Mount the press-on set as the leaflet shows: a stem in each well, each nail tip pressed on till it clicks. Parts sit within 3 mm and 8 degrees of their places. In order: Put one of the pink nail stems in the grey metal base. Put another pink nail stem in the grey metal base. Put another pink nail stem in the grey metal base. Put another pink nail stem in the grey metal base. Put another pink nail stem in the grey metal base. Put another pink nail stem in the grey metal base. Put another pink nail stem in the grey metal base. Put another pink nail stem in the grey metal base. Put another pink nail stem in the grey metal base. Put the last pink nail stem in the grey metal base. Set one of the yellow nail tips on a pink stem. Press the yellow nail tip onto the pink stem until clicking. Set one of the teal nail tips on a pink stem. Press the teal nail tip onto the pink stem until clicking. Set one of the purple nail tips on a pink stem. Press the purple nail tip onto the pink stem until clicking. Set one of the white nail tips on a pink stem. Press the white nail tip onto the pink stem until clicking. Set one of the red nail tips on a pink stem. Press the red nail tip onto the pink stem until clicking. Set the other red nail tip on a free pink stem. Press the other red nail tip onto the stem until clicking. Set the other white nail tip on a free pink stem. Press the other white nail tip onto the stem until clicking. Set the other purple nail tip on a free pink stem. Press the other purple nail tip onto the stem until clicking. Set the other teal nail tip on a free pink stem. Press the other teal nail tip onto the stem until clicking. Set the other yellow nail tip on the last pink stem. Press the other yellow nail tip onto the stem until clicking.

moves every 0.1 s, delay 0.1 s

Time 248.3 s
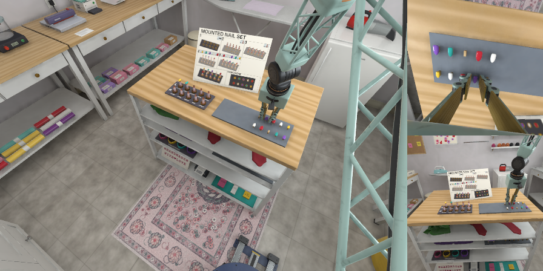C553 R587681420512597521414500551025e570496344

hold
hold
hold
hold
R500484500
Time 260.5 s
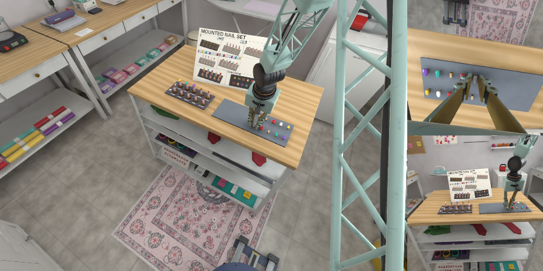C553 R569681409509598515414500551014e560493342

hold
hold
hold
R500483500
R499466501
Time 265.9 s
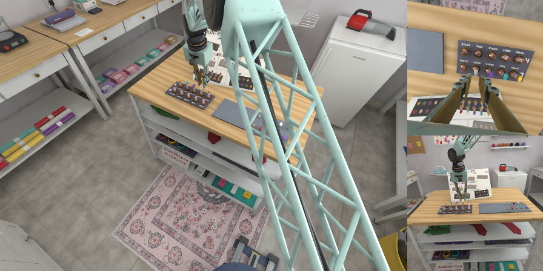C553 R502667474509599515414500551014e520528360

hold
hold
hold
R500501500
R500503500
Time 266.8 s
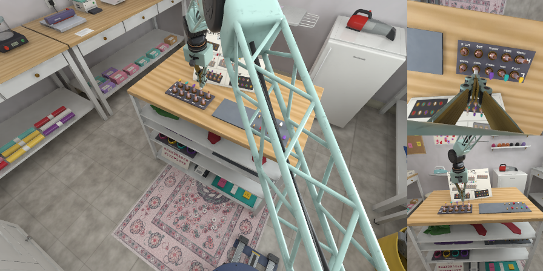C553 R502669474509599515414500551000e520530360

hold
R500502500
hold
hold
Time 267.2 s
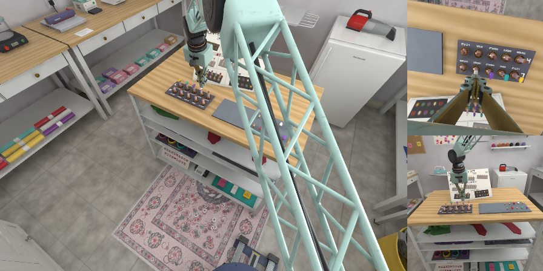C553 R502669474508599515414500551000e520530361

R500505500
R500507501
R500509501
R501511501
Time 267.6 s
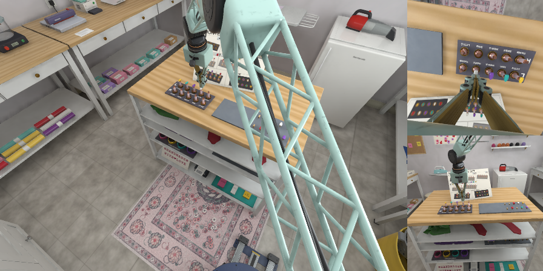C553 R502669474508599515414500551000e520530361

R501510500
hold
R500506500
R500502500
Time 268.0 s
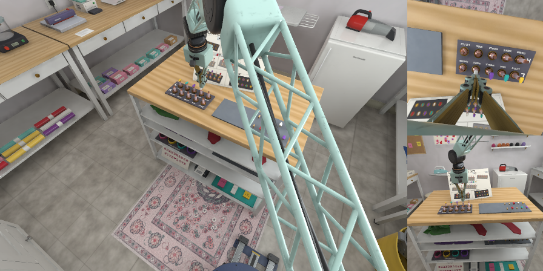C552 R502670474508599514414500551000e520530361

R500501500
hold
R500501500
hold
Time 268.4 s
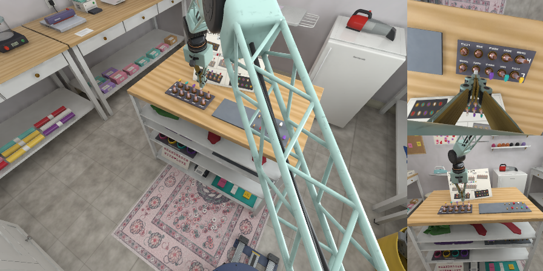C553 R502669474508599515414500551000e520530361

hold
R506487495500500500522
R514476488
R526476476
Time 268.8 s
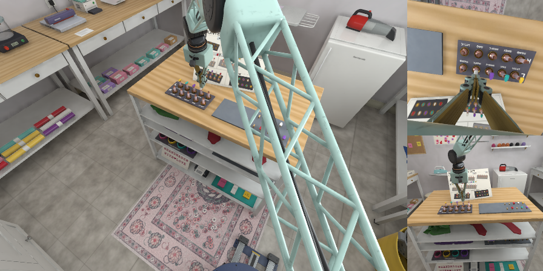C553 R503668473509599514414500551000e521528359

R536490466
R542500462498500501500
R543498461
R542499461497500500500
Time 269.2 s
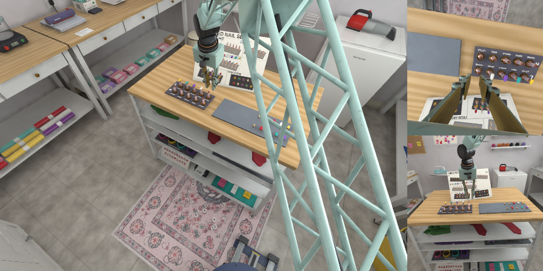C553 R516663461508598516414499551028e528511353

R542500460496500500500
R543500461
R543500462
R542499462497501500500
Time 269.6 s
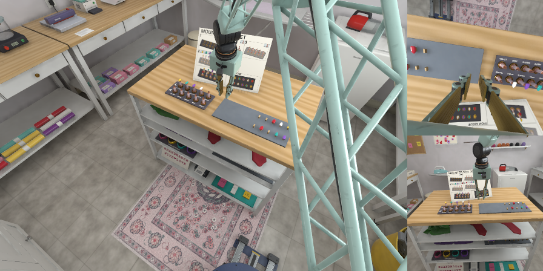C553 R534662444507599514414499550028e539499346

R542499461
R543500461496500500500
R543500461
R542500462
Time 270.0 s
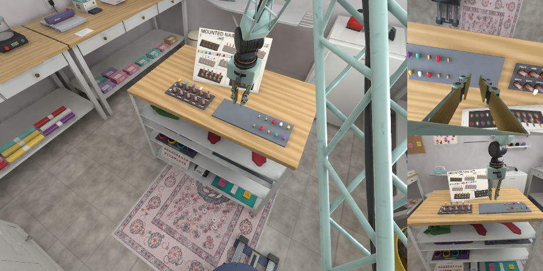C553 R551662428506599513414498551028e550490340

R542500462497501500500
R541503462
R539507464497500500500
R530516473
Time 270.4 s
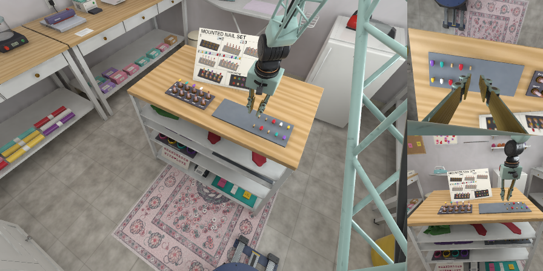C553 R570663410505599511414498551028e563482333

R520525483
R508526492
R502518497
R500508500499500499500
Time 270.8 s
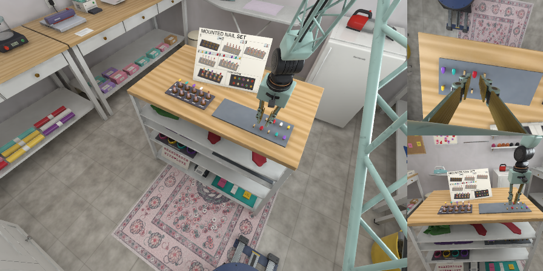C553 R577671404504599510414499551028e568485335

hold
hold
hold
hold
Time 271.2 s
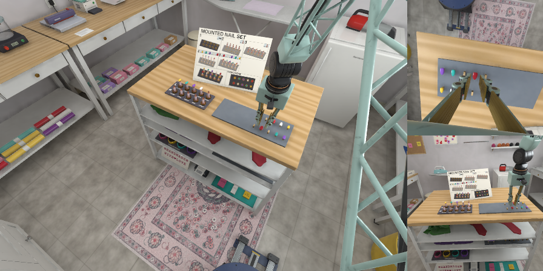C553 R578673404505599509414500551028e567487337

hold
hold
R500509500
R501518499
R501521500
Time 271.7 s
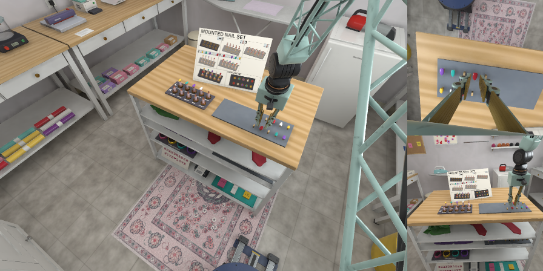C553 R578677404505599509414500551028e568489339

R500514500
R500507500
hold
hold
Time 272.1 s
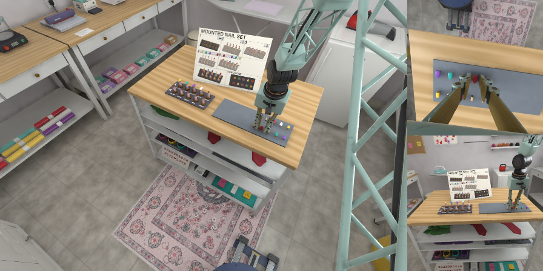C553 R578681404505599509414500551028e568492341

R500499500500500500472
hold
hold
hold
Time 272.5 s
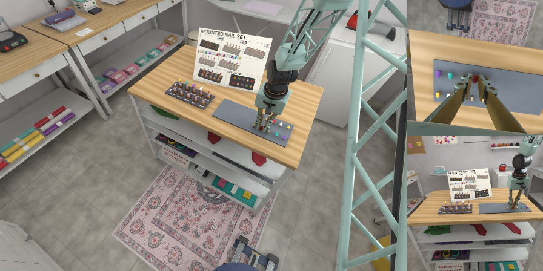C553 R578681404505599509414500551016e568492341

hold
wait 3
R500484500
R498468501
R492455506
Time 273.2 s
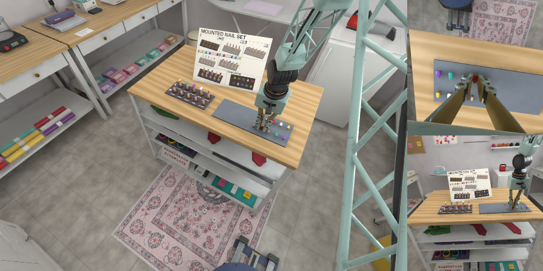C553 R578679404505599509414500551016e568491340

R484458515
R473471524
R465485532
R460497537
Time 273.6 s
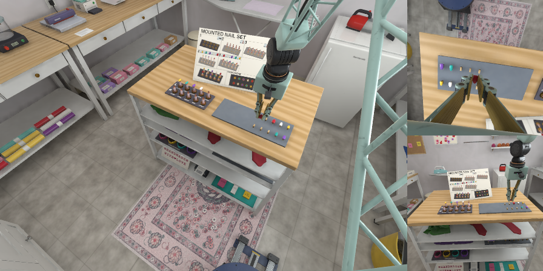C552 R570661411505599509414500551016e560483334

R459501537
R459500537
R459502537502500501500
R459501537
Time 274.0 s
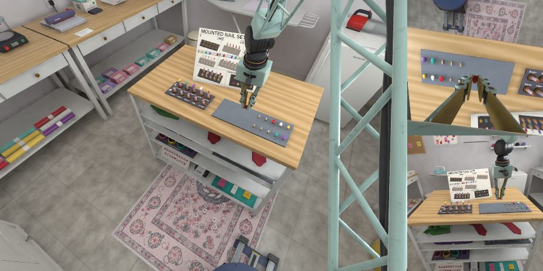C553 R555661424506600508414502551016e552489339

R459501537
R459501537
R459501537
R460501536
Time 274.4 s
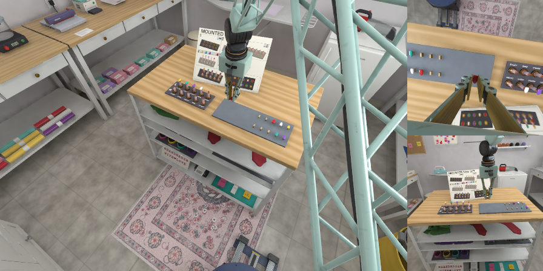C553 R538661440506600507414501551016e542498346

R459501537502500501500
R460501536
R462502535
R468505529
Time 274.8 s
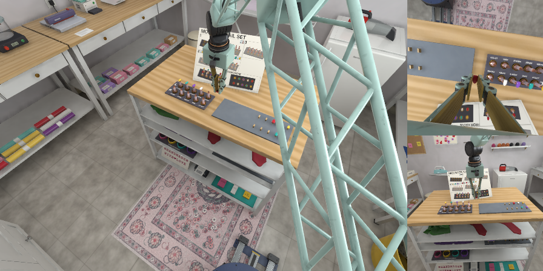C553 R522661454506600507414502551016e533510352

R475510522
R486514512
R495513506
R500509501
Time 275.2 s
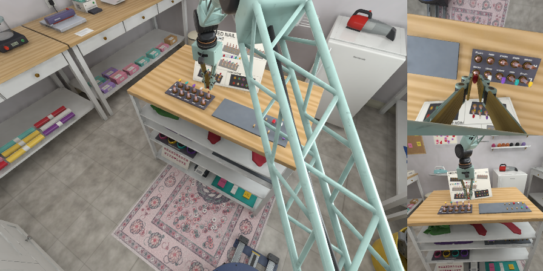C553 R511665464506600508414501551016e526521358

hold
hold
hold
hold
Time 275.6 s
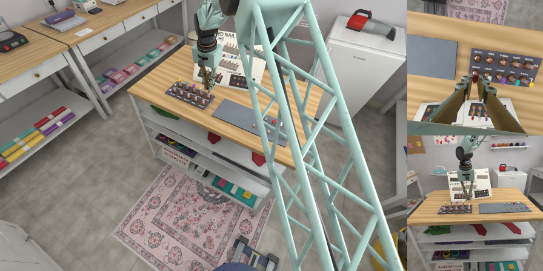C553 R511666464505599509414500551016e527521358

R500505500
R500510500
R500513501
R500510500
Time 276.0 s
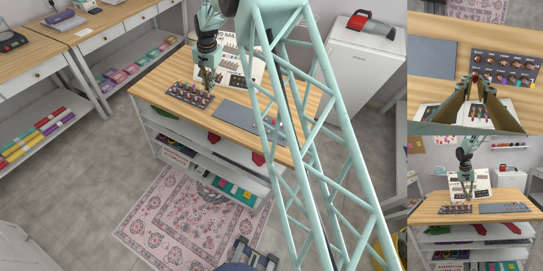C553 R511669464505599509414500551016e527523359

R500506500
R500504500
R500502500
R500502500500500500512
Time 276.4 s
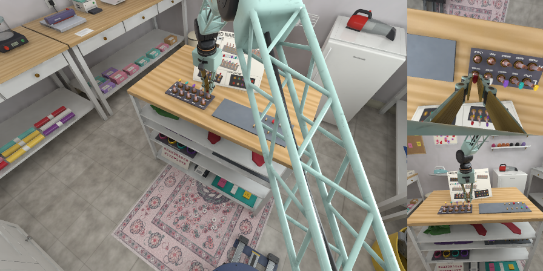C553 R511671464505599509414500551016e526524359

hold
hold
hold
hold
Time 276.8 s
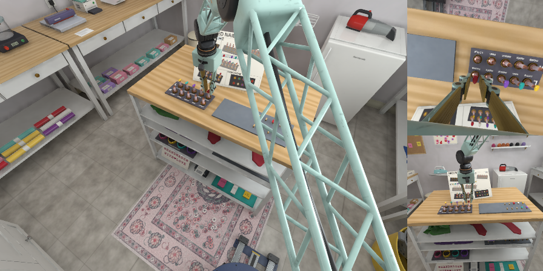C553 R511672464505599509414500551028e526524359

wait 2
R501494502
R502488504
R505487507
R506493509
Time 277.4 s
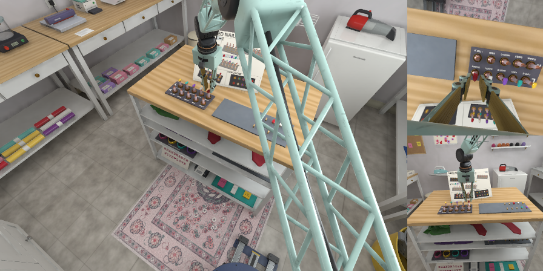C553 R512668465505599509414500551028e527523359

R505498507
hold
hold
R500500500500500500472
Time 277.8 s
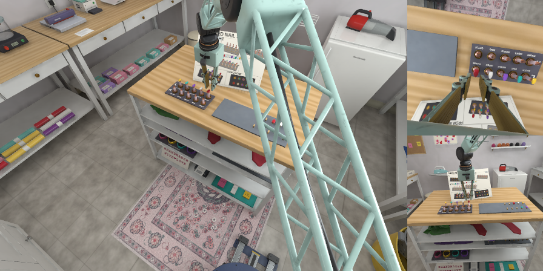C553 R513667468505599509414500551028e528524360

hold
R500500500
hold
hold
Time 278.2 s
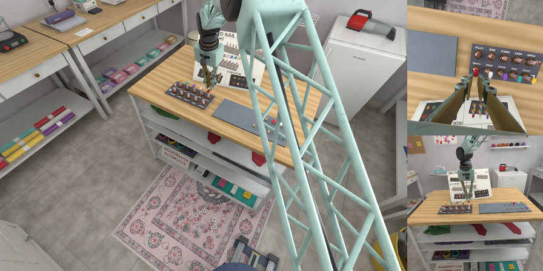C553 R513667468505600509414500551009e528524360

hold
R500501500
R500503500
R500505500
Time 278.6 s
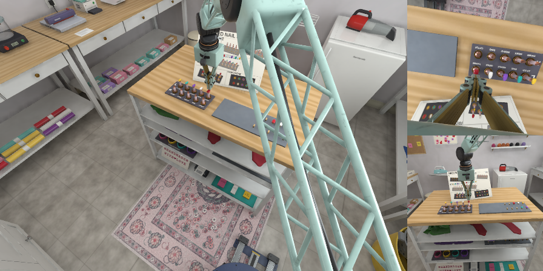C553 R513668468505599509414500551000e528525360

R500506500
R500504500
R500502500
hold
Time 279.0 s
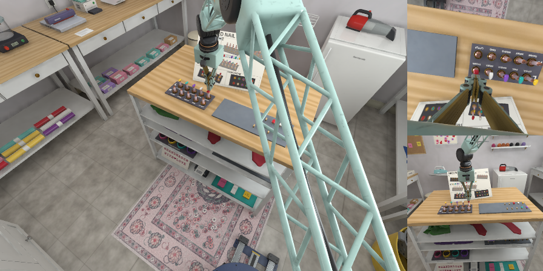C553 R513669468505600509414500551000e528525360

hold
R500504500
R500507500
R500509501
R500511501
hold
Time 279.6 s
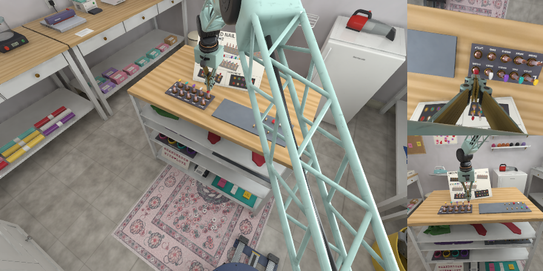C553 R513670468505600508414500551000e528526361

hold
R500505500
R500501499
hold
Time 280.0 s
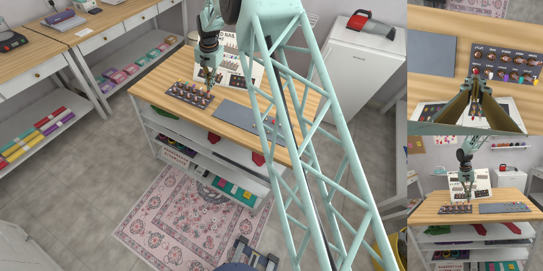C553 R513669468505600508414500551000e528526360

R500501500
hold
hold
R506487496501500500522
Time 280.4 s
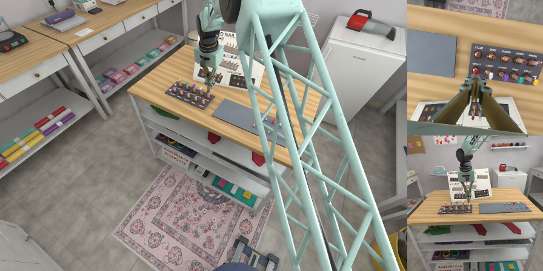C553 R513669468505600509414500551000e528526360

R514476491
R529476482
R540490475500500499500
R546500471500500499500
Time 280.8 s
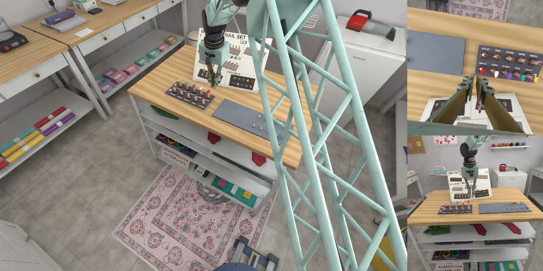C553 R521662463505599510414499551015e532517356

R546498470
R546499470500500499500
R547500471
R547500470
